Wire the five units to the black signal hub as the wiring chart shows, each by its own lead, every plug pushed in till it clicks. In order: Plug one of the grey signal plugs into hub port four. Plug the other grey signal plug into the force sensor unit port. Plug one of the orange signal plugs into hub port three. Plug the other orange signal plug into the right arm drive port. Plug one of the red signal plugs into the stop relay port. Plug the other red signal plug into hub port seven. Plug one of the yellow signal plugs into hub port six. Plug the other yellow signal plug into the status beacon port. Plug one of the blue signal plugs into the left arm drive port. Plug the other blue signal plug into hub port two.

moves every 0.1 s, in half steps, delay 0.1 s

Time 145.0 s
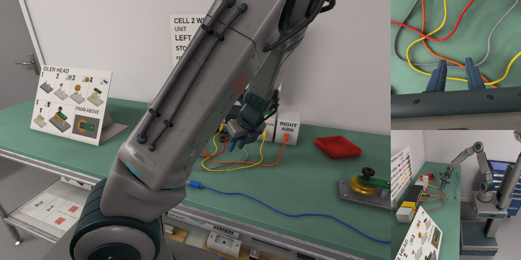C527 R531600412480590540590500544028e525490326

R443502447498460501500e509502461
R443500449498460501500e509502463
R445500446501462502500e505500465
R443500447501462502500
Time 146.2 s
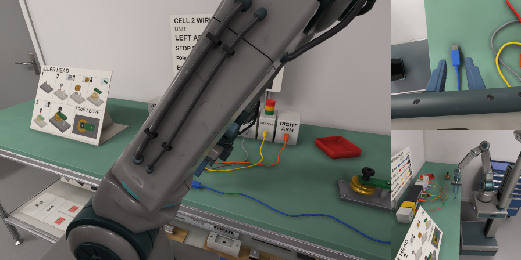C527 R501600384458589517539501592028e526489310

hold
hold
R496510501
R492522502
R487540506501498497500
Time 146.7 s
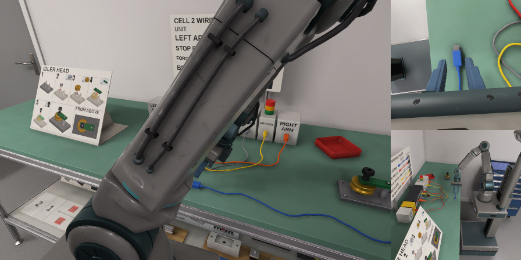C527 R500602384458589516538501592028e526489310

R486550509
R487552506
R494544502
R498530501
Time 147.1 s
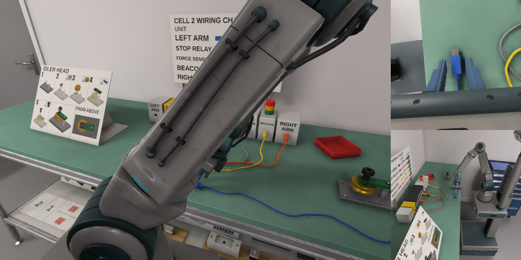C527 R498612386459590517538500593028e531493318

R500518500
R500510500
hold
hold
R500500500500498500472
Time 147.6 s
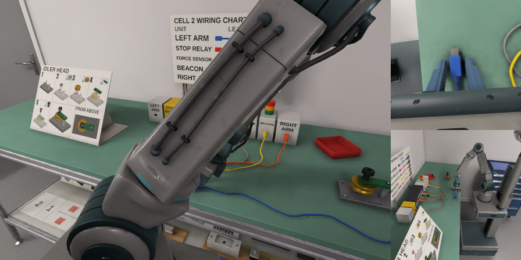C527 R498615386459590517538500593028e533495321

R498496501
R498494501500500500500
hold
R500488500
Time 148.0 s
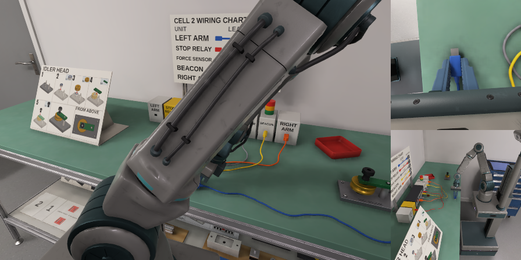C527 R498614386459590517537500593016e533495320

R500478500
R493460504500502500500
R485450511500506500500
R465450528500516500500
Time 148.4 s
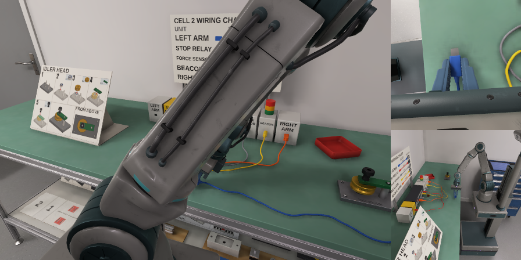C527 R497609386459590517538500593016e530492318

R444458541500524500500
R426470556501532502500
R414476566501538502500
R409480570501540502500
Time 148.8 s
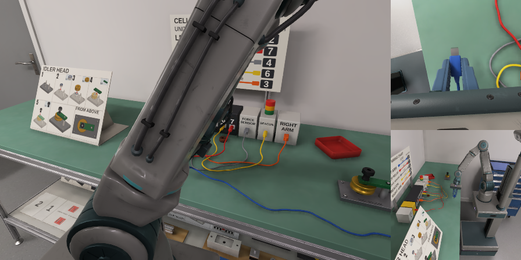C527 R487601394462590523552500585016e519485320

R407482570502540499500
R412482566502538499500
R416482565502536499500
R424482558501534502500e420490539
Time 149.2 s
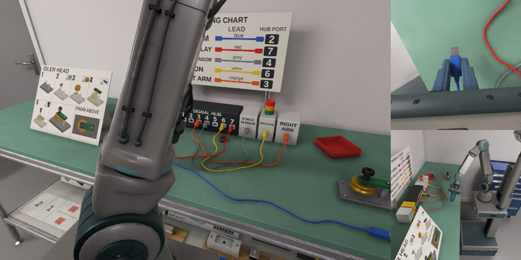C527 R468597408470590532574500567016e501479332

R431484552501530502500e435494532
R440486547501528502500e440498528
R442488548500528500500e438500531
R446490553502528499500e441504532
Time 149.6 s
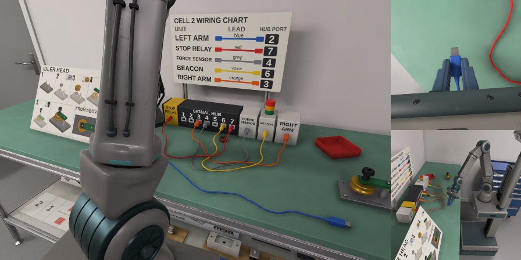C527 R454594419478590538587501549016e486478339

R452492560502528499500e445508537
R466498576501534502500e447516551
R480504595501538502500e443524563
R495510609500540500500e443534571
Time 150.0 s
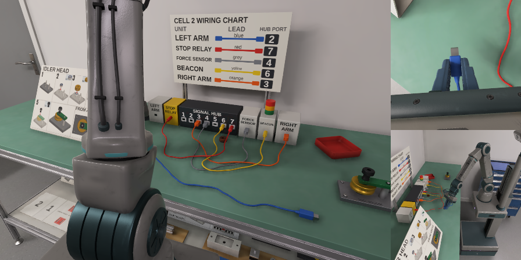C527 R444593432487590542595500530016e474480347

R505514614500540500500e449542576
R510516615502542499500e454548578
R511516616502542499500e456554577
R511516616502540499500e458562577
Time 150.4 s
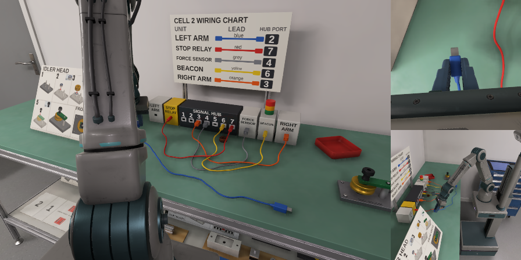C527 R445596455499590544600500501016e464488363

R510516615500540500500
R511520604501538502500
R509524592503532501500
R506530565502522499500
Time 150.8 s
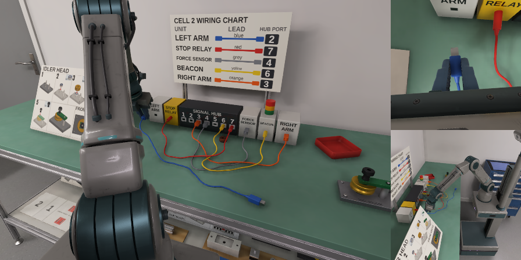C527 R447599478512590542596500473016e456502379

R505534542500514500500
R504530520
R502522508
hold
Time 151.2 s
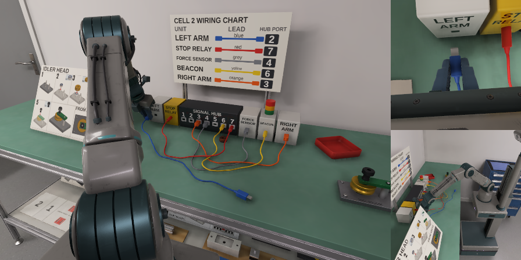C527 R448606488517590541593500462016e452512387

hold
hold
R502500499
R503502503
R504502507500502500500
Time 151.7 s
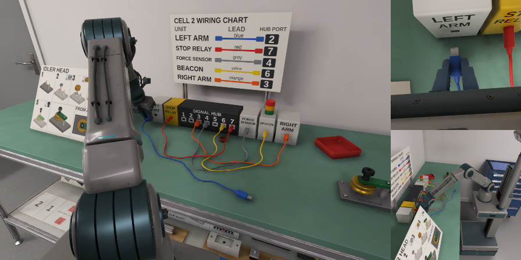C527 R448607489517590541593500462016e453513387

R506502511
R508500510
R508500510502500499500
R508500510
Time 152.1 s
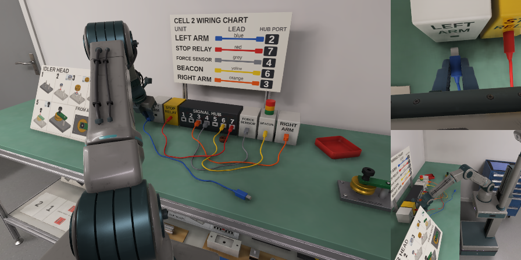C527 R449607491517590541592500462016e453515389

R506500511
R506500511
R505500509
R505502509
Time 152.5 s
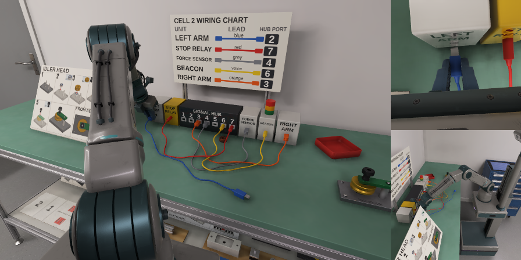C527 R451607493517589541592500462016e454516390

R505500509
R506500511
R506498511
R506500511
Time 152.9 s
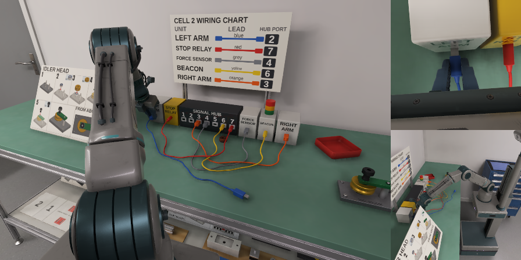C527 R452607495517589541592500462016e454518391

R506500513
R507500515504502499500
R507500515
R507500516504500499500
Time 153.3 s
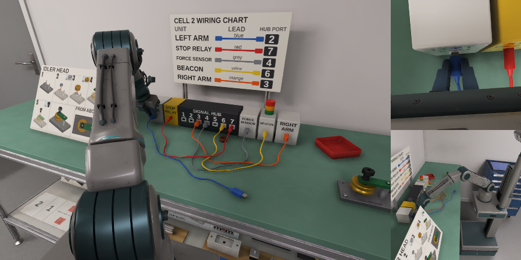C527 R452608496518589541592500461016e455519392

R509500520
R509500522
hold
hold
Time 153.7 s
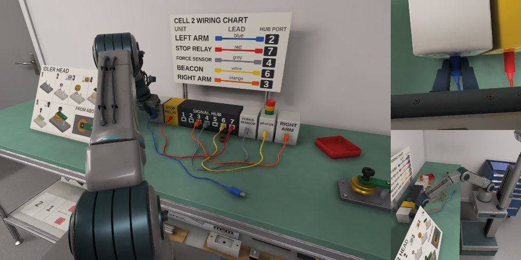C527 R452607497518590541592500461016e455521393

R503500510
R501500504
R500500500
R499500498504500499500
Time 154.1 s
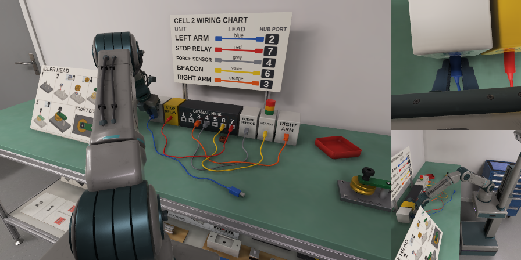C527 R452608497518589542592500461016e455521393

R501500497
R501500497502500499500
hold
hold
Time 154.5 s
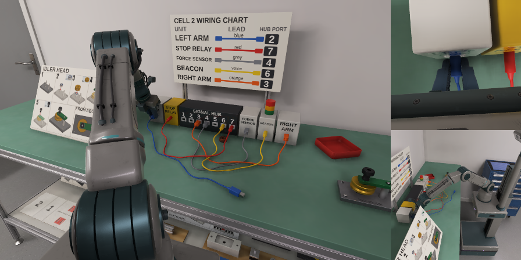C527 R452608497518588543592500461016e454519392

R501500497500500500513
hold
hold
hold
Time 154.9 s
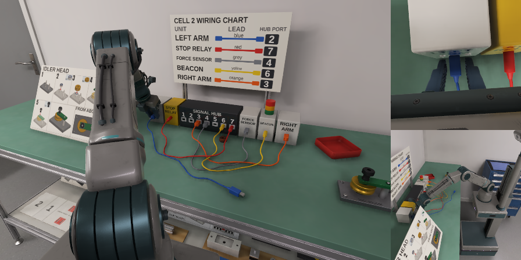C527 R453608497518588543592500461029e454519392

R499498498
R499492496
R498484492
R498474482500504500500
R503464470500510500500
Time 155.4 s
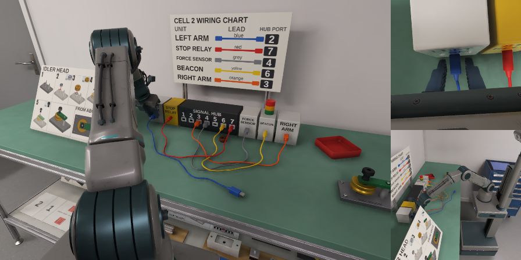C527 R452606496518588543592500461029e454518391

R514458451498518501500
R530464438498526501500
R544474423498534501500
R556484412498538501500
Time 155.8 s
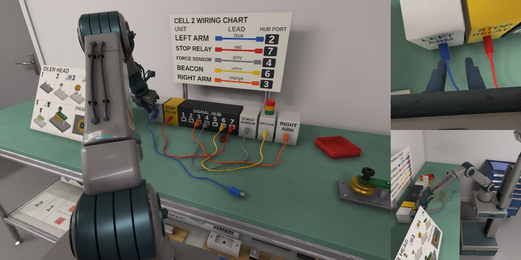C527 R455599487523589540587500451029e452509384

R562490406498540501500
R568494404500540500500
R567496402498540501500
R567498401498540501500
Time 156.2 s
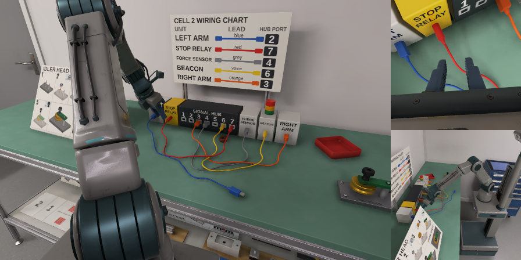C527 R467596468532589533571500429029e451498373

R567498401498540501500
R565496401498540501500
R565496401498540501500
R565500403498540501500
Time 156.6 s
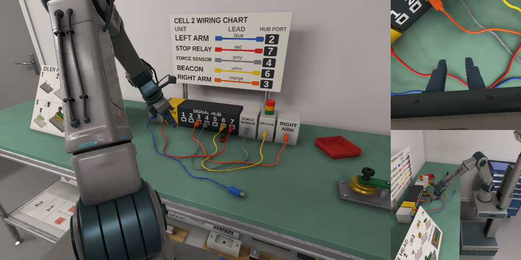C527 R480595448540589522548500412029e452491364

R564504406498540501500
R565506408498542501500
R563506408499540503500
R561508409501540502500
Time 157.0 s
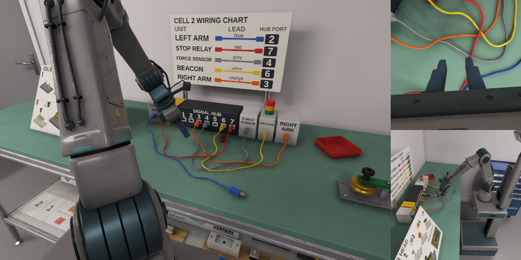C527 R494596428544589509521500402029e454486357

R561508411500540500500
R558510412498540501500e524488484
R553508418499540503500
R552508420501540502500
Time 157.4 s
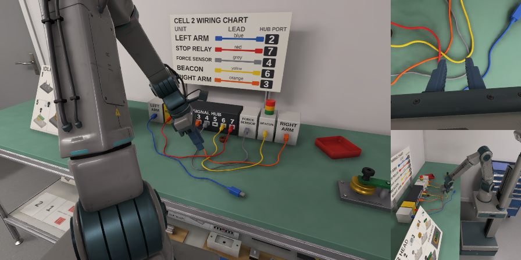C527 R506597410544590497493500400029e458483352

R545506426500540500500
R540506430498540501500
R541506432499540503500
R542506434501538502500
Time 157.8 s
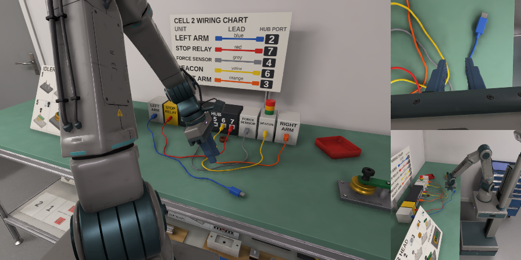C527 R515599394540590485465500406029e462481350

R537506438500536500500
R533504445500532500500
R523504461500524500500
R517502474500516500500
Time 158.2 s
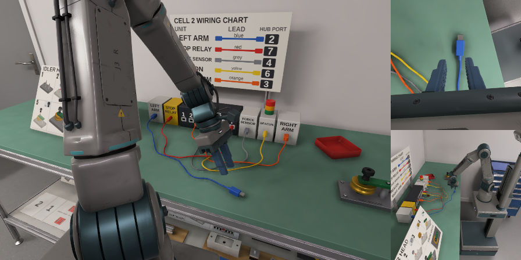C527 R523600381534591476442500419029e465481350

R506500487
hold
hold
hold
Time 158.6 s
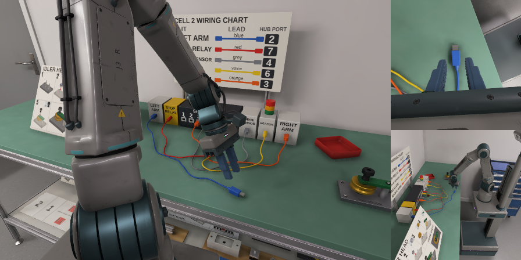C527 R525600378532591473436500423029e467481350

R504512499
R507524496500502500500
R510542492
R510554492
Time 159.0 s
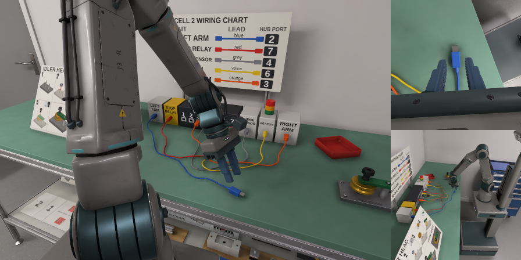C527 R526604377532591473435500424029e467482353

R508554493
R505546496
R502532499
R500520500
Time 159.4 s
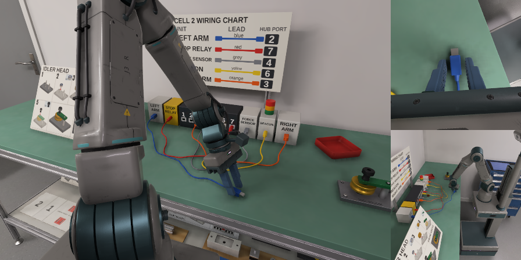C527 R528614376532591473435500424029e467487363

R500508500
hold
hold
R500500500501500502471
R501496502
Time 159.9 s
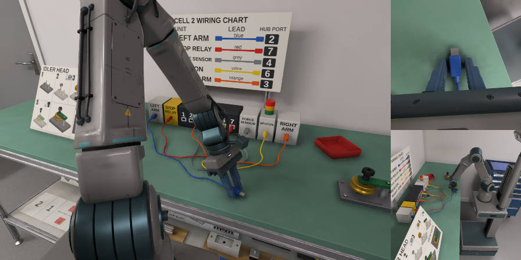C527 R528615376532591473435500424029e467489365

R501496502
R500494500
R500488500
R500478500
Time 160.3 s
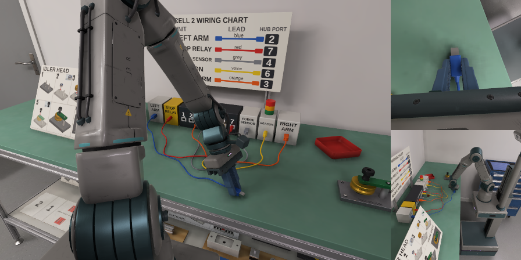C527 R528615376531591473435499424016e468488364

R496462508500498500500
R491448518499494498500
R481448540499486498500
R472456562499476498500
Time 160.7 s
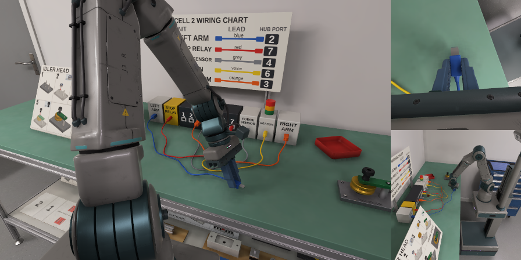C527 R527607378532591474437500422016e467484357

R462468584500468500500
R456476598500462500500
R452480606500460500500
R451480607499460498500
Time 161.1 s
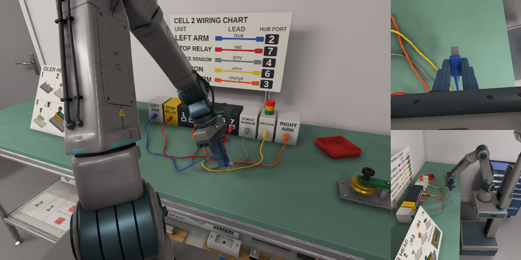C527 R520600394537591481455500411016e463483354

R451480607499460498500
R452480606502460499500
R457480600502458499500
R464478590500458500500
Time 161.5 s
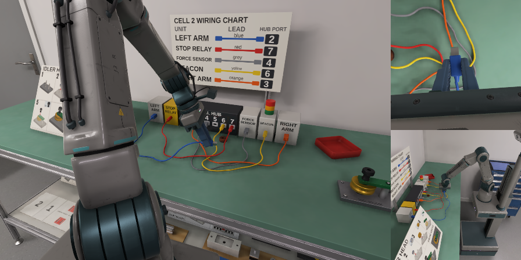C527 R510596416542590492482500402016e459486358

R485476564500460500500
R509476539500460500500
R528476514503460501500
R532482502501460502500
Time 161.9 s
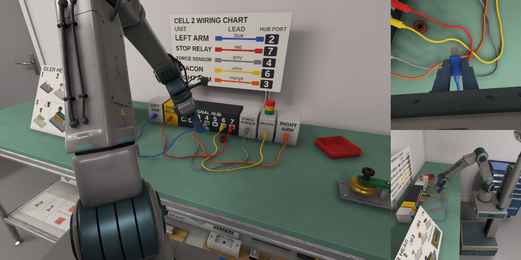C527 R506591430543590504511500401016e460486359

R519494513501460502500
R500508532500460500500
R480518549500460500500
R470524558500460500500
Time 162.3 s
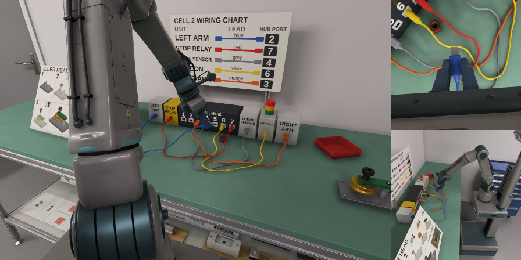C527 R510590434538591517539500408016e465484356

R467522561500460500500
R466520564502460499500
R465514566502460499500
R463512569500458500500
